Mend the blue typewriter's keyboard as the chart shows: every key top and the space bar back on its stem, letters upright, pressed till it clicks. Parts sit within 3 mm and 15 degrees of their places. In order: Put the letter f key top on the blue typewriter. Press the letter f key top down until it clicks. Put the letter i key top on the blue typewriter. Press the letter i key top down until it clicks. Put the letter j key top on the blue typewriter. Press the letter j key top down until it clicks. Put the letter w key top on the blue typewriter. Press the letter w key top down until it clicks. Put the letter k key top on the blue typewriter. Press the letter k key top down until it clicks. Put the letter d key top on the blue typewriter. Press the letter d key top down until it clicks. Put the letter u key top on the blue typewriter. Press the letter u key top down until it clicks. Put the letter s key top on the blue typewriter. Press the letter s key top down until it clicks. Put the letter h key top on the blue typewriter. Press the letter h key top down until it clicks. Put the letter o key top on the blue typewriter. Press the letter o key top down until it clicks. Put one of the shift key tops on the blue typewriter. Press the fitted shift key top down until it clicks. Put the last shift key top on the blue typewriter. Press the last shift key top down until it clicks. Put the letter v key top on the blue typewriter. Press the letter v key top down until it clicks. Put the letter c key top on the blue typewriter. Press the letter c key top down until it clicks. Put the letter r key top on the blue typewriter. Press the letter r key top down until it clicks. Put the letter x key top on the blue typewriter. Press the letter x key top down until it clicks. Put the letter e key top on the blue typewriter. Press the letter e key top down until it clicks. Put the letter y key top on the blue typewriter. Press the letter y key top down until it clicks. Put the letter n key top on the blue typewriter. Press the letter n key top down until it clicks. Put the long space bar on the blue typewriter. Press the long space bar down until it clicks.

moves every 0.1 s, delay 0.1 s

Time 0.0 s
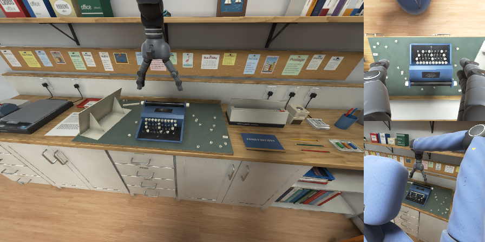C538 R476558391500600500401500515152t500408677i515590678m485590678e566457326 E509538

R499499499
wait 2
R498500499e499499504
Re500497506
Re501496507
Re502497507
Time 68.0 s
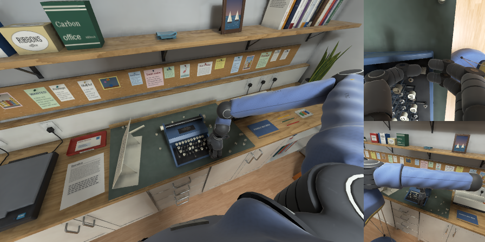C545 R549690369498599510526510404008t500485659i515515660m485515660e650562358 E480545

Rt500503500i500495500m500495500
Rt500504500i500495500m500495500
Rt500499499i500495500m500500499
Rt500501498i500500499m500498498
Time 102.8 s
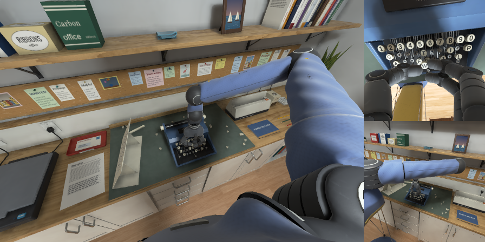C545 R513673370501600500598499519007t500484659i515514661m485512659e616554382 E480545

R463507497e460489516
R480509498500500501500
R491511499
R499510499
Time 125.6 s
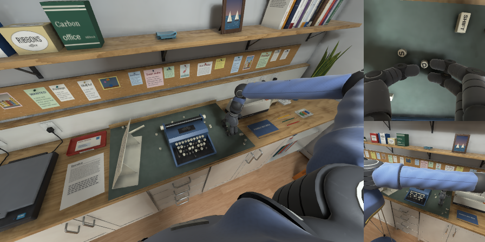C545 R587695416500600500535500406019t500479658i515520661m485519660e657557351 E480545

Rm500501500
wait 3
Rt500505500i500495500m500495500
R500499499
Rm500495500
Rt500503500i500496500m500497500
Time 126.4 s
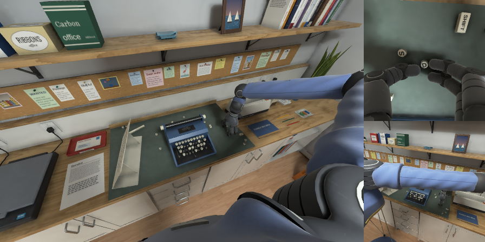C545 R587695416500600500535500406013t500482658i515517660m485517660e657557351 E480545

Rt500499500i500499500m500499500
Rt500501500i500498500m500499500
Rt500499500i500499500
Rt500502499i500498499m500497499
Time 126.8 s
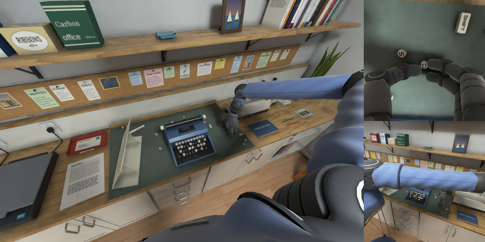C545 R587695416500600500535500406009t500483658i515514660m485514660e657557351 E480545

Ri500498499
Rt500503499
Ri500497499
Rm500499500
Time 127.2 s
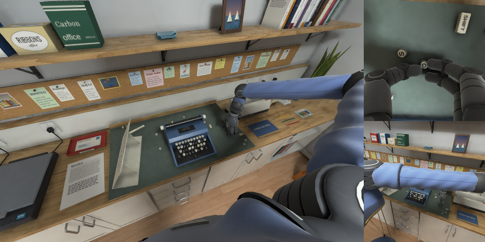C545 R587695416500600500535500406007t500484658i515514660m485512659e657557351 E480545

hold
Rm500499500
R500495499t500503499
R500491499
R499485499i500496498
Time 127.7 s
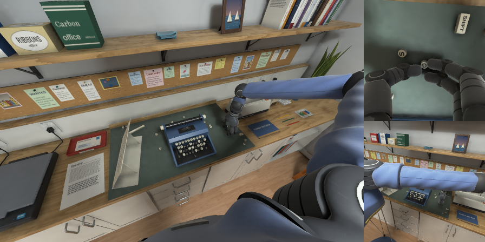C545 R587693416500600500535500406006t500484658i515515661m485511659e657557350 E480545

R499481499t500502499
R499480498t500501499i500497498
R500484498i500497499m500501501
R500490499t500501500
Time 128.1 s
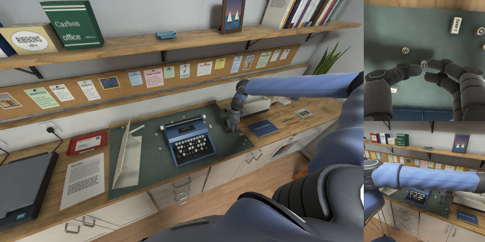C545 R587686416500600501535501406006t500484659i515514660m485511659e659555348 E480545

hold
Rt500501500
Ri500498499
R497497497t500501499
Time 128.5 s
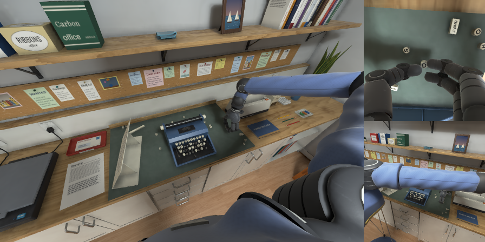C545 R587686416500600500535500406007t500484659i515514661m485512660e659555348 E480545

R487492491
R474487483
R461481475
R452476469
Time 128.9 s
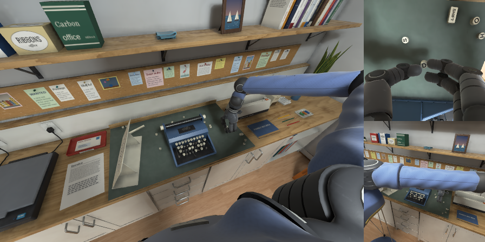C545 R578681410500600501535501406007t500483659i515514661m485512660e657554350 E480545

R447474467e484489517
R447475467499498500500e480486521
R446477466499489500500
R446482465499478500500
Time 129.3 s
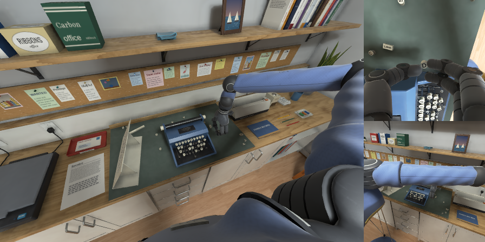C545 R556672397500600501540501408007t500483659i515514661m485512660e650551358 E480545

R445489465499466500500e467494529
R444495464499458500500e461495532
R443499464499455500500e458497533
R443501464499456500500e454499533
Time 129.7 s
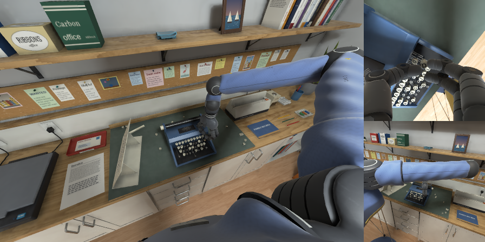C545 R534669382501600501582500443007t500483659i515514661m485512660e633547372 E480545

R443504464499456501500e450501532
R447507466499458501500e450503529
R457512472500466501500
R469518479500475500500
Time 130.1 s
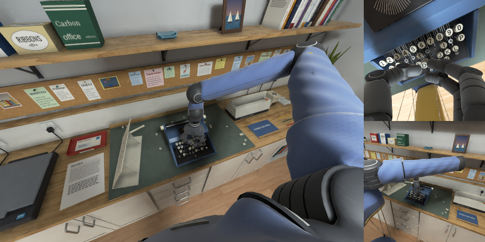C545 R515672370500600500600500494007t500483659i515514661m485512660e616547382 E480545

R483519488500486501500
R493517495
R500509498
R500502499500500500500
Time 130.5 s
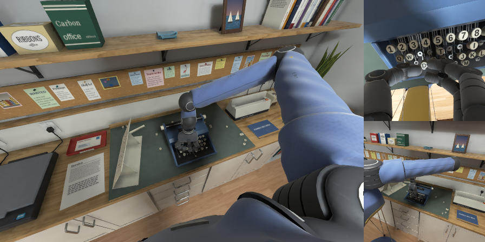C545 R509680366500600500599500512007t500483659i515514661m485512660e605553387 E480545

R499499499
hold
hold
R500501499
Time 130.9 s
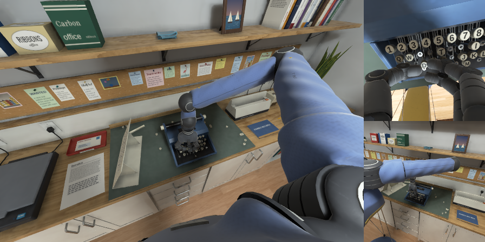C545 R508680366500600500599500512007t500483659i515514661m485512660e604553388 E480545

R500503499
hold
hold
hold
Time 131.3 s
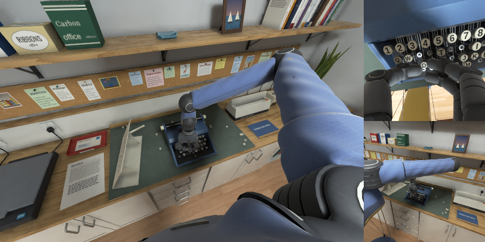C545 R508681366500600500599500512007t500483659i515514660m485512660e604554388 E480545

Ri500499500
Rt500501500
Rt500499500i500501500m500501500
Rt500497500i500502500m500503500
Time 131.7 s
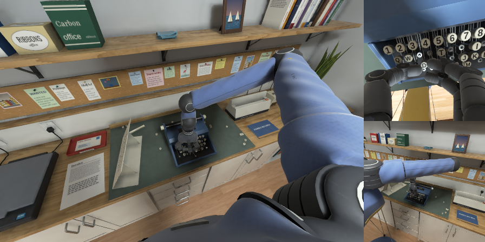C545 R508681366500600500599500512007t500483659i515514660m485512660e604554388 E480545

Rt500496500i500504500m500504500
Rt500495500i500505500m500505500
Ri500506500m500506500
Rt500498500i500505500m500505500
